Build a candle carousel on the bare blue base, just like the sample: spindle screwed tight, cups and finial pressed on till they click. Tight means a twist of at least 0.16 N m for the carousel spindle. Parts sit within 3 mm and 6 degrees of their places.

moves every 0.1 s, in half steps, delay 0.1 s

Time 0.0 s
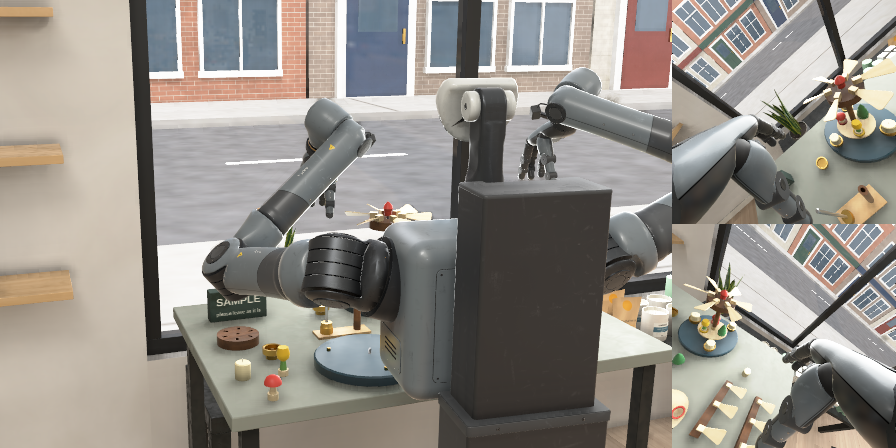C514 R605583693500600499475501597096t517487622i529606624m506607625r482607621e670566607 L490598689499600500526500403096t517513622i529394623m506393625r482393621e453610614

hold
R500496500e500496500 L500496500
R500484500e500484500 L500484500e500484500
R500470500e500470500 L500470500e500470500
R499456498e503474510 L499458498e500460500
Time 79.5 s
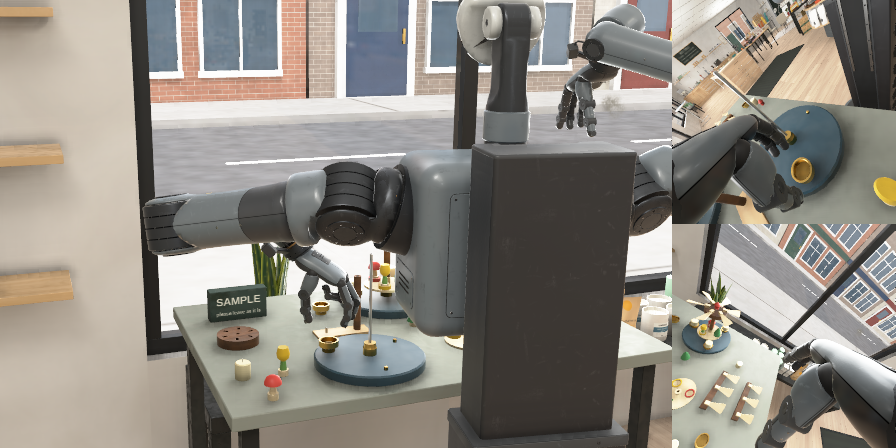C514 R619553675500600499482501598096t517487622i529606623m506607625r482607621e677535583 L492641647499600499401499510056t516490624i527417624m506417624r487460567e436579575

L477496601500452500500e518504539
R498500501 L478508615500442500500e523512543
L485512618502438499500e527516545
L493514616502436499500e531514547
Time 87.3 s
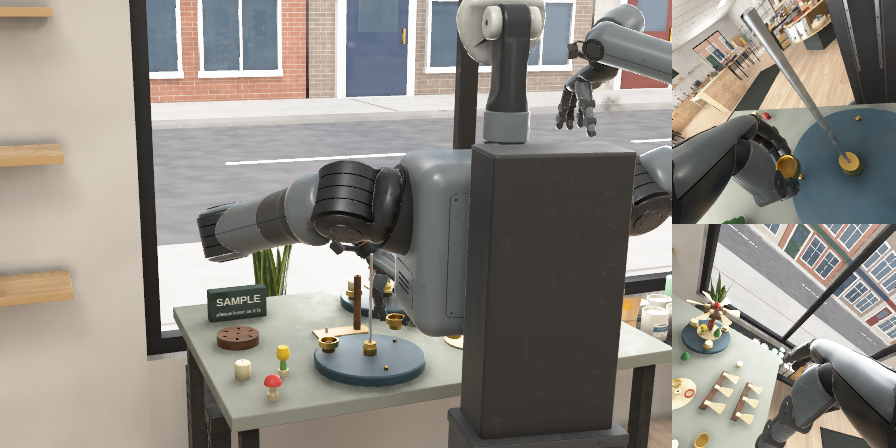C514 R618553675500600499482501598096t517487622i529606623m506607625r482607621e677536584 L527648655499600500406499534031t517477623i526430624m506430624r486457556e453589597

L497528500498500501500
L497520500
L500516500
L502516499
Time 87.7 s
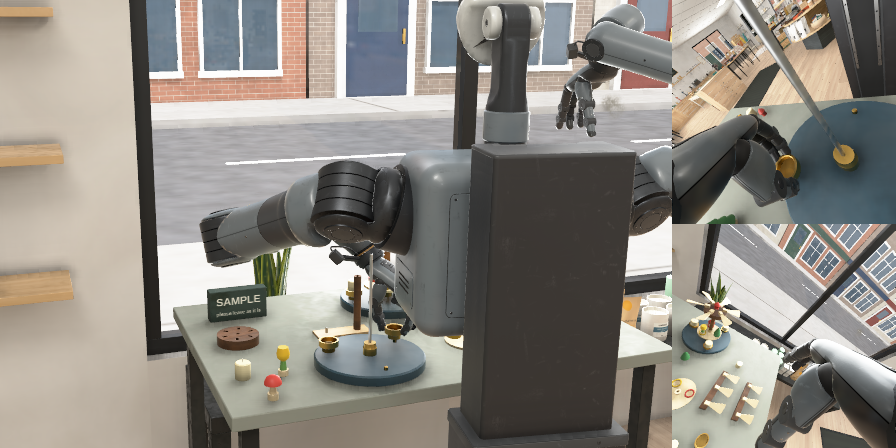C514 R618553675500600499482501598096t517487622i529606623m506607625r482607621e677536584 L527653655499600499406499534031t517477623i526430624m506430624r486457556e454591597

L502512499
L500510500
L499508498
L499508498
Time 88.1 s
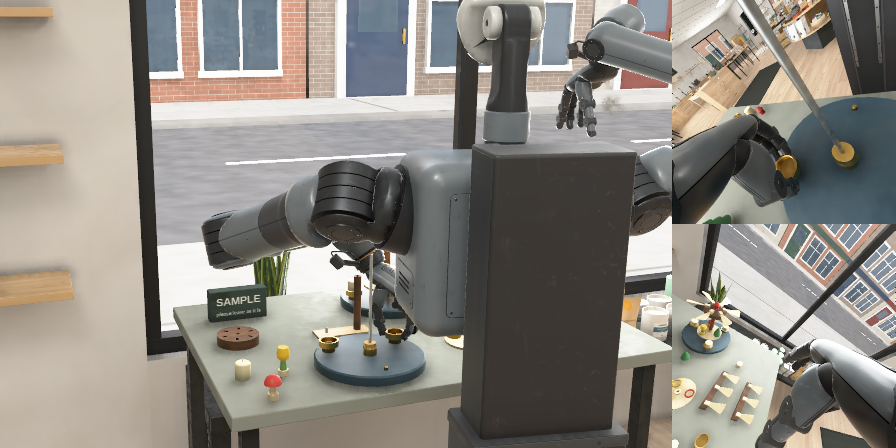C514 R619553675500600499482501598096t517487622i529606623m506607625r482607621e677536584 L527655655499600500406499534031t517478623i526430624m506430624r486457556e455592597

R498500501 L499508498
hold
hold
L499508498500500500500
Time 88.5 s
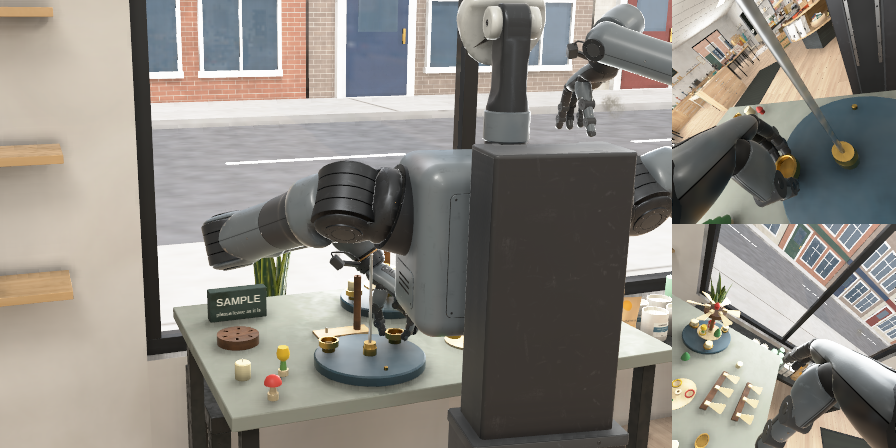C514 R618553675500600499482501598096t517487622i529606623m506607625r482607621e677537585 L527655655499600500406499534031t517478623i526430624m506430624r486457556e455592597

L499506498t502477494
L499500498e498494501
L499496498e497490502
L499496498
L499496498
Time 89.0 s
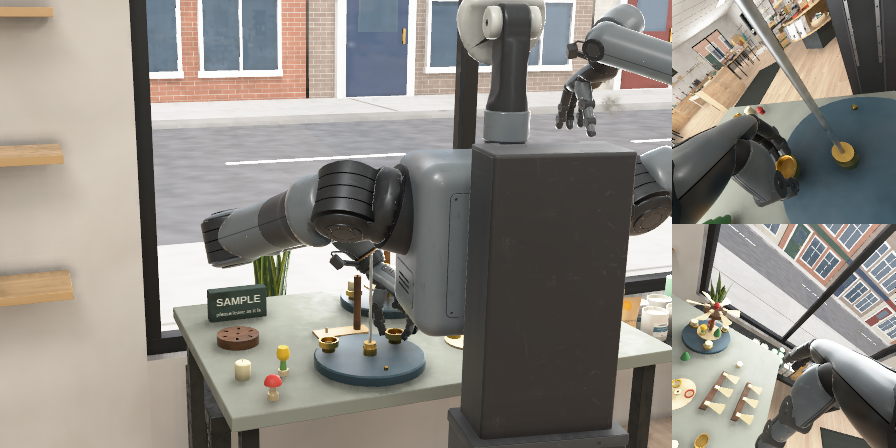C514 R618554675500600499482501598096t517487622i529606623m506607625r482607621e677537585 L527654655499600500406499534031t517478623i526430624m506430624r486457556e454591597

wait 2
L499498498t501488497i500505499m500506498
L499500498t501500500i500501500m500501500
Lt500501500i500499500m500499500
Lt500501500i500499500m500499500
Lt500501500i500498500m500498500
Lt500502500i500497500m500498500
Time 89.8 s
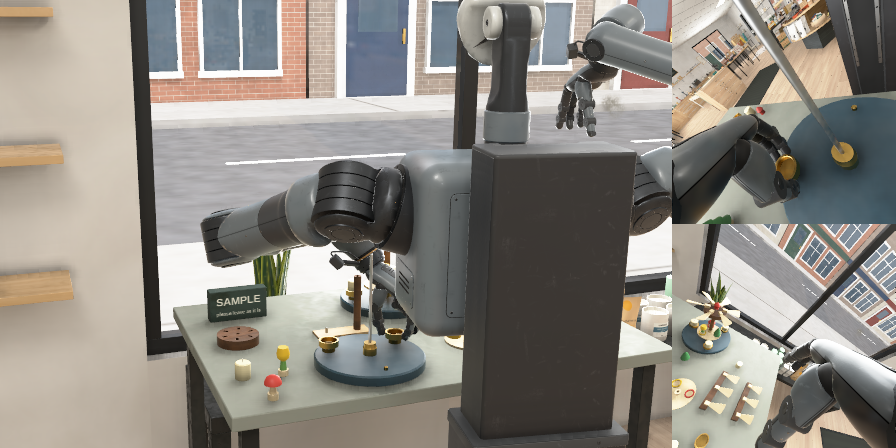C514 R618553675500600499482501598096t517487622i529606623m506607625r482607621e677537585 L527654654499600500406499534036t516480624i526427624m506427624r486457556e454591597

Lt500506500i501494500m500493500r500501504
Lm500494500r500502506
R502500499 L501500502m500496500r500502508
L501498502i500498500
L500482500t500505500i500495500m500496500r500500504
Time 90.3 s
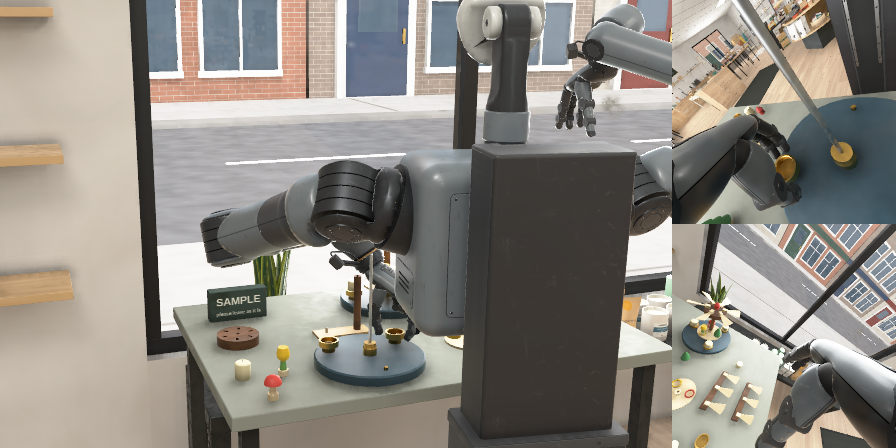C514 R619553675500600499482501598096t517487622i529606623m506607625r482607621e677536584 L527654655499600500406499534047t516485624i526422624m506421624r487460563e454591597

L502464499
L513450500500498500500
L530442502r500500501
L561446504500496500500
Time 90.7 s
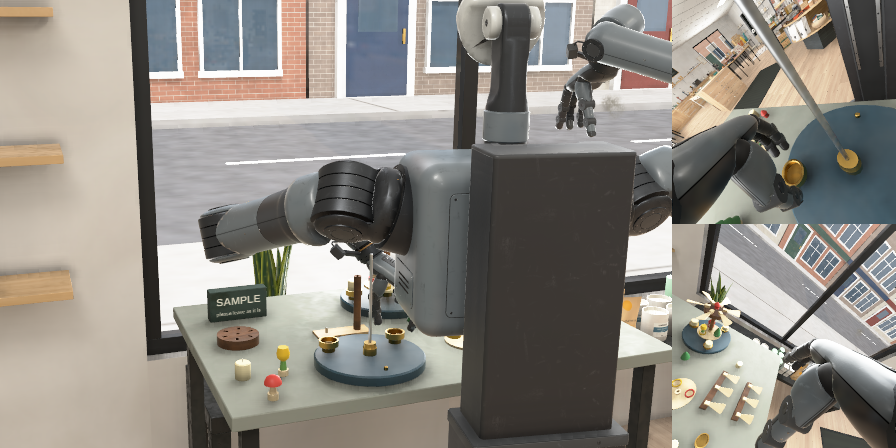C514 R618553675500600499482501598096t517487622i529606623m506607625r482607621e677536584 L529646655499600500406499533056t516490624i527417624m506417624r487460566e454588598

L592456505500492500500
L613472506500490500500e554496547
L623482509500488500500e566498550
L626490509500488500500e574502547
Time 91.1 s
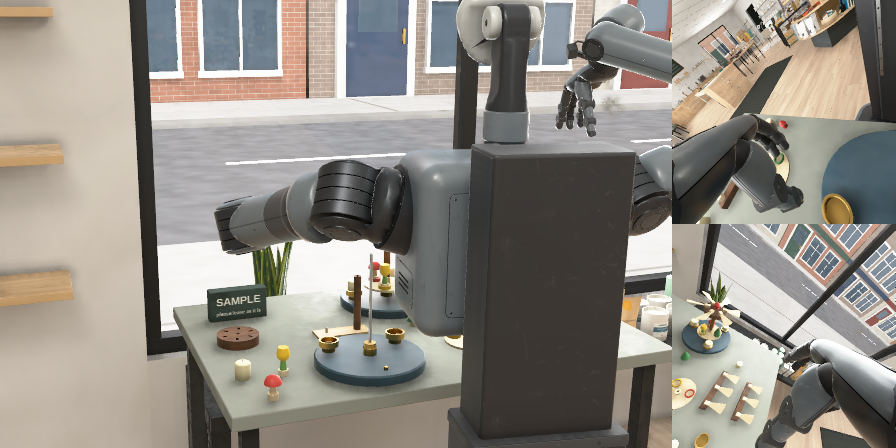C514 R618553675500600499482501598096t517487622i529606623m506607625r482607621e677535584 L550638656499600500404499528056t516490624i527417624m506417624r487460567e465587608

L624496508500488497500e580504542
R497498500e503508508 L624500508500486497500
Re504514512 L624504508502486499500
L627510508502486499500
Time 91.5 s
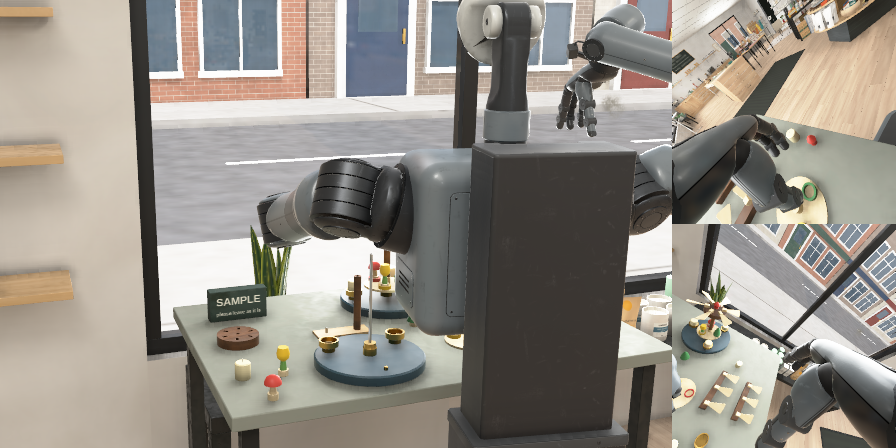C514 R618553675500600499482500598096t517487622i529606623m506607625r482607621e677537585 L577637658499600499402499518056t516490624i527417624m506417624r487460567e484587617

L627516508502488499500
L622524507502488499500
L612532508502490499500
L586542504502492499500
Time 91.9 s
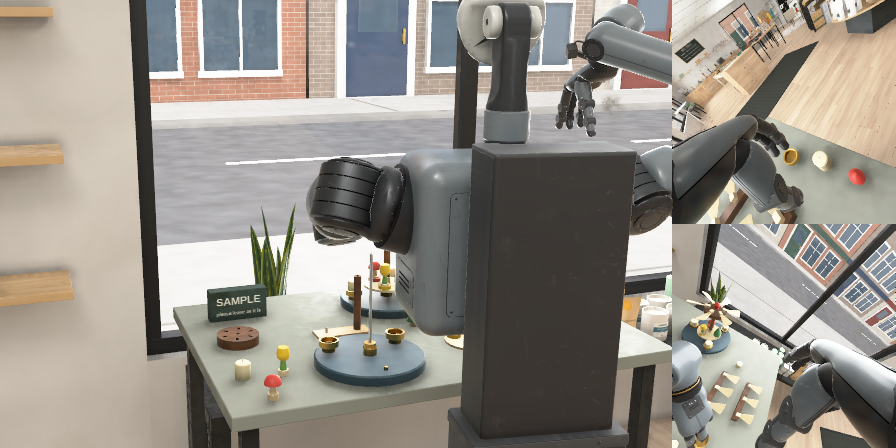C514 R618553675500600499482501598096t517487622i529606623m506607625r482607621e677537585 L604641660499600499400499509056t516490624i527417624m506417624r487460567e508588619

L559548505e563500490
L531540504503496498500e536494498
L510526503e514494502
L500514500e502494503
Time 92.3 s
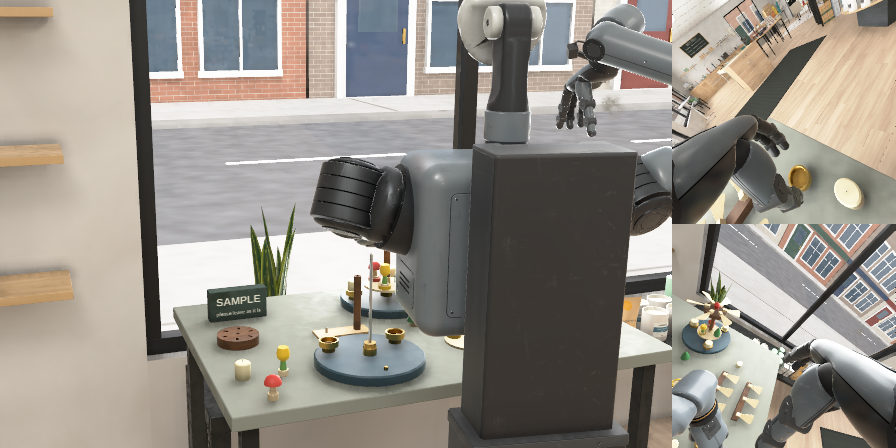C514 R619553675500600499482501598096t517487622i529606623m506607625r482607621e677537585 L615650661499600499400499506056t516490624i527417624m506417624r487460567e518587618

L498508501e500492503
Le500490503
Re500498497
hold
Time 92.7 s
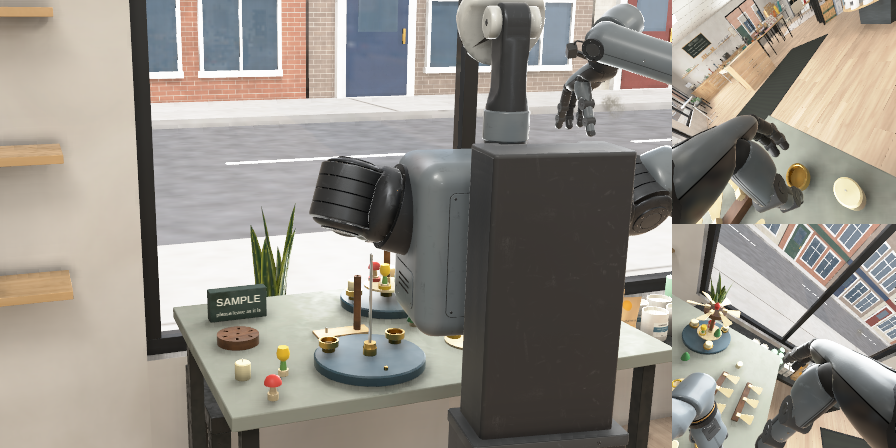C514 R618553675500600499482501598096t517487622i529606623m506607625r482607621e677536585 L615651661500600500400500506056t516490624i527417624m506417624r487460567e518585618

R502500499
L500500500
hold
hold
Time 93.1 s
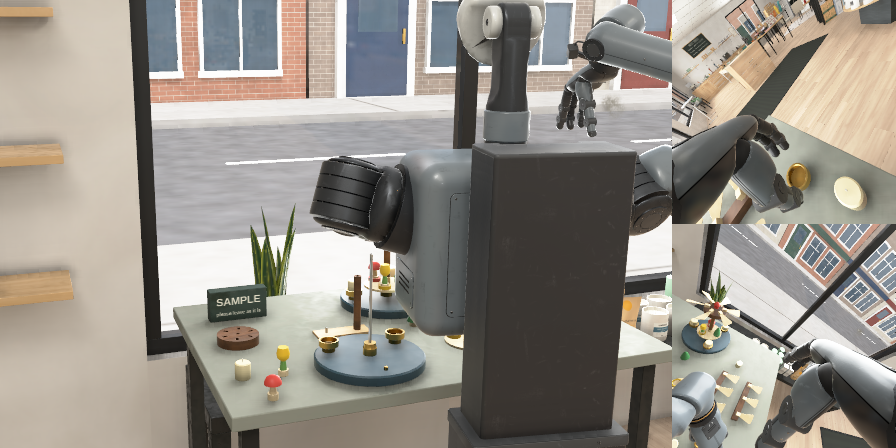C514 R619553675500600499482501598096t517487622i529606623m506607625r482607621e676534583 L615651661500600500400500506056t516490624i527417624m506417624r487460567e518585618

hold
L498520501t500497500i500503500m500503500e506492501
Re503510508 L497536500t500494500i500505500m500505500e513492500
L498536501m500505500e513498497
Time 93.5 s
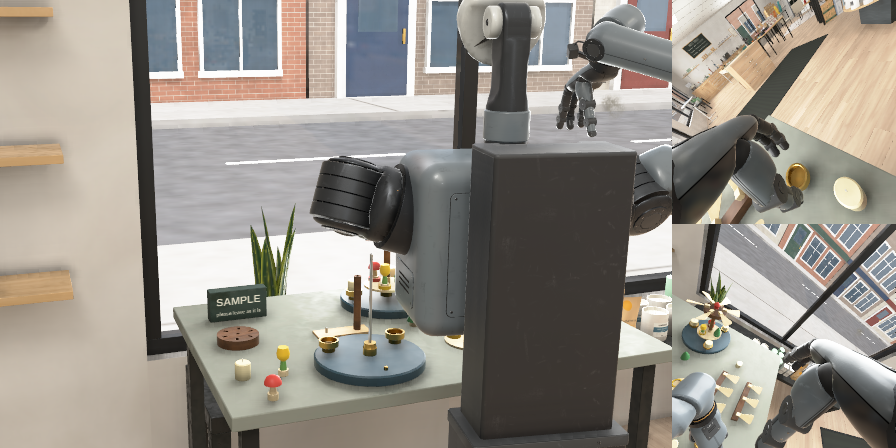C514 R619553675500600499482501598096t517487622i529606623m506607625r482607621e677535584 L615654661500600500400500506054t516489624i527419624m506418624r487460567e519584618

R497500500 L498528501t500495500i500505500m500505500e509500498
L498520501t500496500i500505500m500505500e506498498
L500512500t500496500i500505500m500505500e507496500
Lt500496500i500504500m500505500
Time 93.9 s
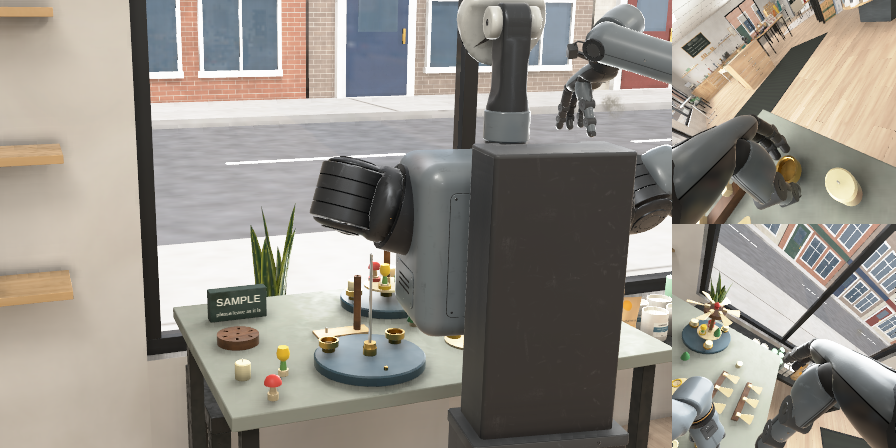C514 R618553675500600499482501598096t517487622i529606623m506607625r482607621e677536584 L615660662500600500400500506041t516483624i526425624m506425624r487460567e521584618

Lt500496500i500504500m500505500
R500500500 Lt500496500i500504500m500505500
Lt500501500i500504500m500499500
Lt501496499i500501500m500502499
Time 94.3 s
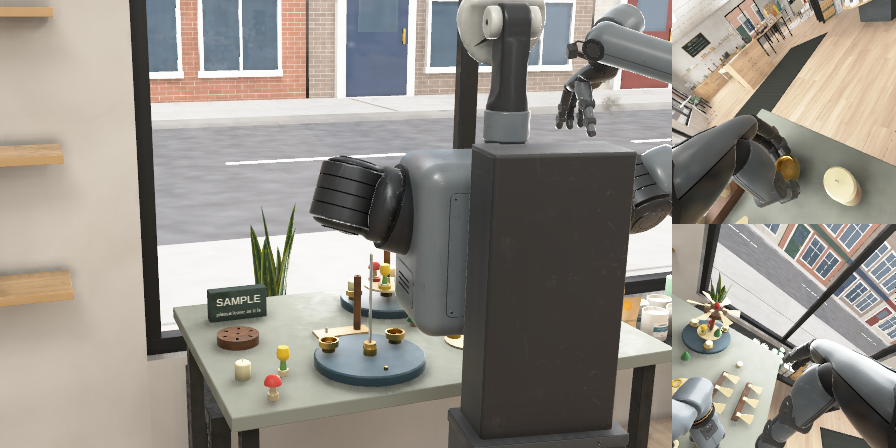C514 R618553675500600499482501598096t517487622i529606623m506607625r482607621e677536584 L615660662500600500400500506034t516480624i526429625m506429625r487460567e521584618

Lt501486497i500505499m500506498r500500498
Lt502481496i500506498m500508497r500500497
Lt501483497i499507498m500508498
Li499508498m500509498r500500497
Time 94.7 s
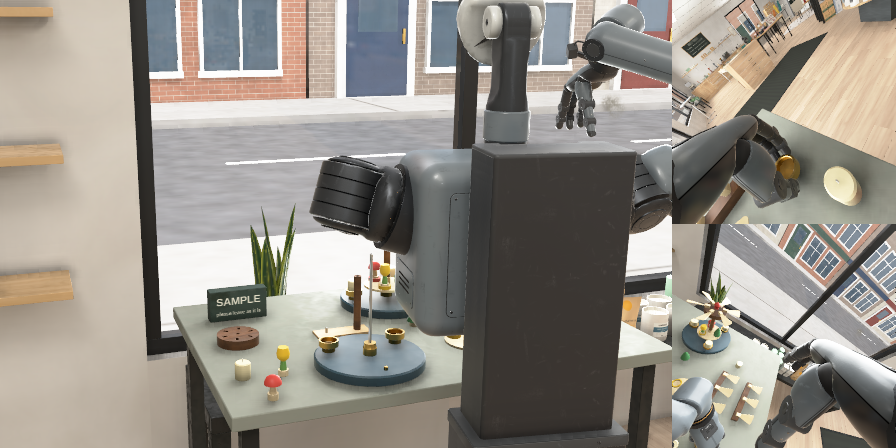C514 R618553675500600499482501598096t517487622i529606623m506607625r482607621e677536585 L614660662500600500400500506032t517478623i526429624m506430624r487460564e521584618

Lr500500497
hold
Lr500500497
L499498498
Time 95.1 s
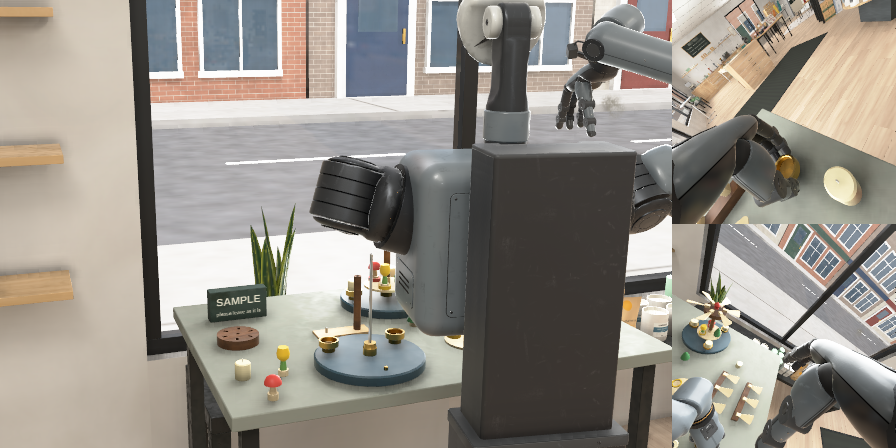C514 R618553675500600499482501598096t517487622i529606623m506607625r482607621e677536585 L614660662500600500400500506032t517478624i526430624m506430625r487460561e521584618

L499486498
L497470500r500499498
L485454491
L469446479
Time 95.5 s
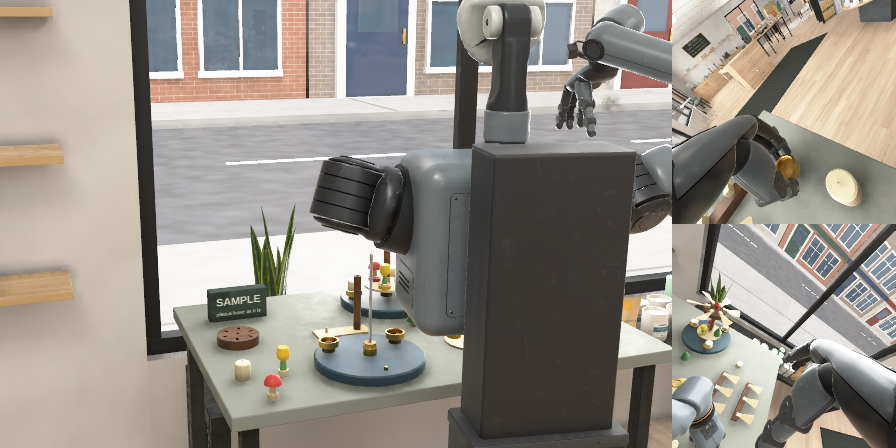C514 R618553675500600499482501598096t517487622i529606623m506607625r482607621e677536584 L614656661500600500400500506032t517478624i526430624m506430625r487459558e517581620

L446448463500502500500t501483496m500509497r500499498
L427452450t501480495i499510498m500510496e400456514
L411460443498504501500t501478494i499511498m500511496r500499499e392450504
L404466440498504501500t502477494m500512496
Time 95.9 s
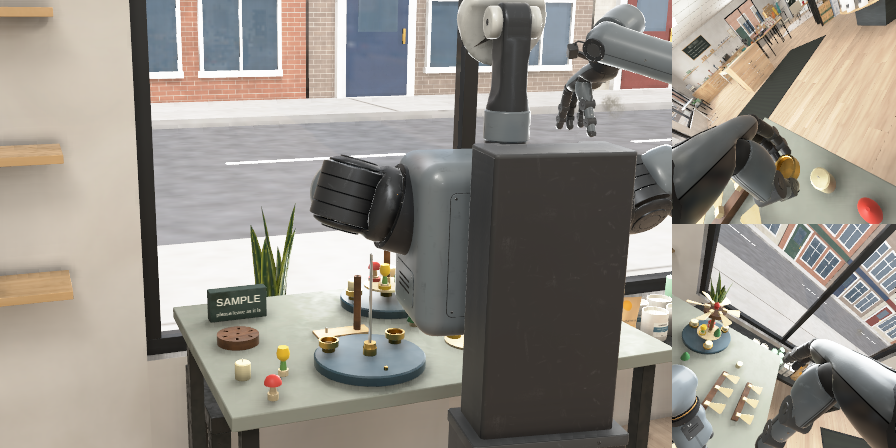C514 R618553675500600499482501598096t517487622i529606623m506607625r482607621e677536584 L601645653500600501400500507031t516478623i526430624m506430624r486458556e496571623

L402472442498504501500
L401476443498504501500
L399480444498504501500
L397482445498506501500e402472454
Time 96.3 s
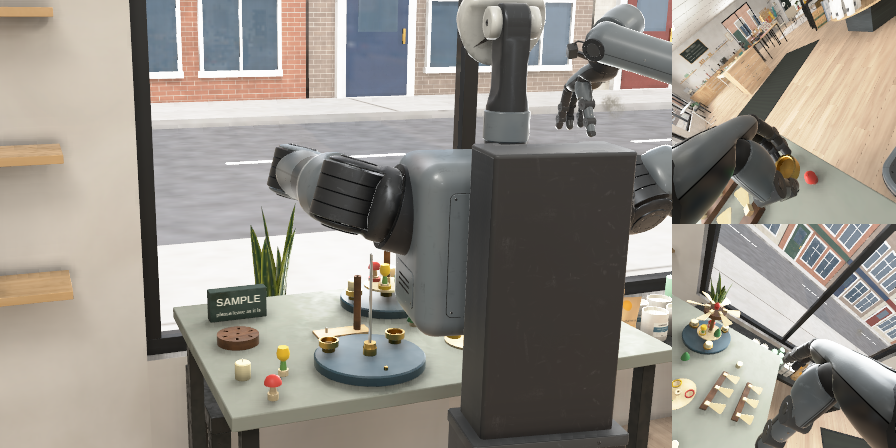C514 R618553675500600499482501598096t517487622i529606623m506607625r482607621e677536585 L580639640500600501400500509031t516478623i526430625m506430625r486457556e472565617

L394486448e406472443
L392490452497504502500e410476435
L392492454497506502500e417480428
L392494457498506501500e418478417
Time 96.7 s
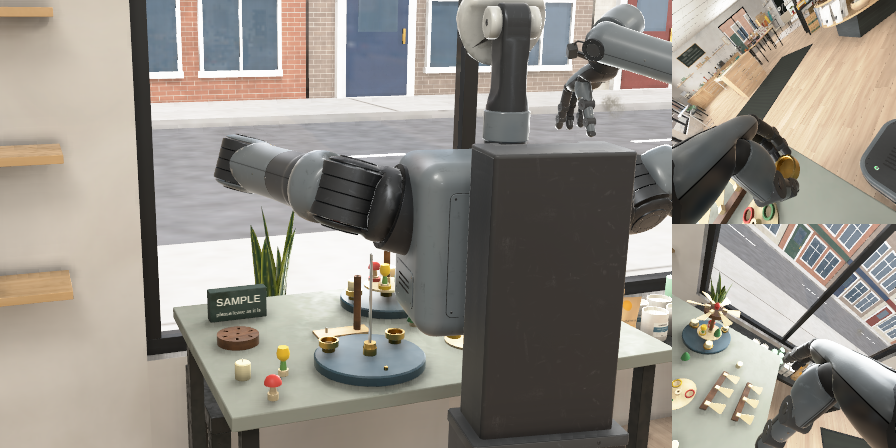C514 R618553675500600499482501598096t517487622i529606623m506607625r482607621e677536585 L558635629500600501401500513031t516478623i526430625m506430625r486457556e452559602

L390500461498504501500e429480411
L389506467498504501500e439476408
L396516476
L411526485
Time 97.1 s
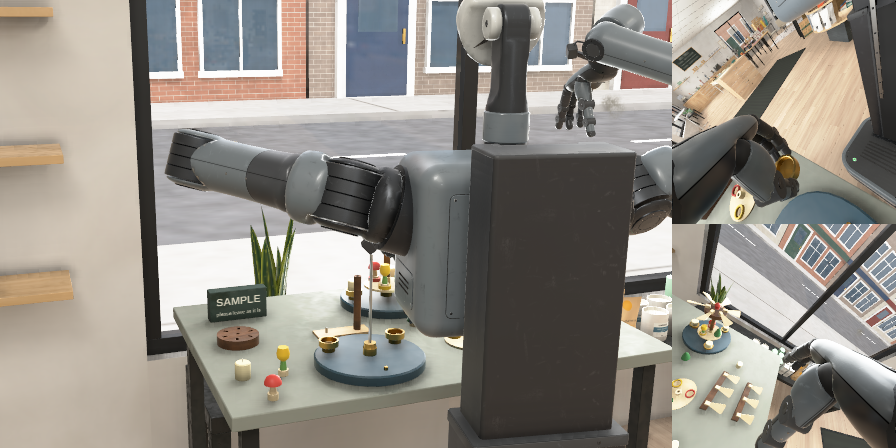C514 R618553675500600499482501598096t517487622i529606623m506607625r482607621e677537585 L534635620500600501401500515031t516478623i526430625m506430625r486457556e439555583

Re498488491 L435540494498502501500
L458546502
L480538503498502501500
L494526502
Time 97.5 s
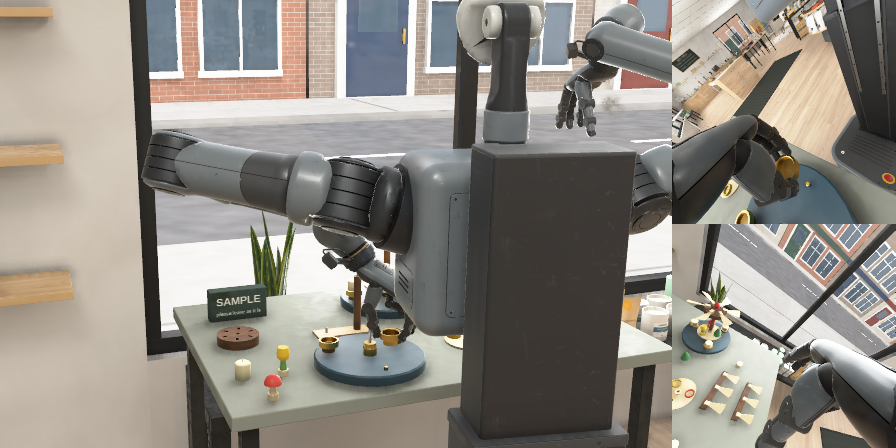C514 R618553675500600499482501598096t517487622i529606623m506607625r482607621e677536584 L522644619500600500401500516031t516478623i526430625m506430625r486457556e436557577

L498514501
L500506500501500502500
L500502500
hold
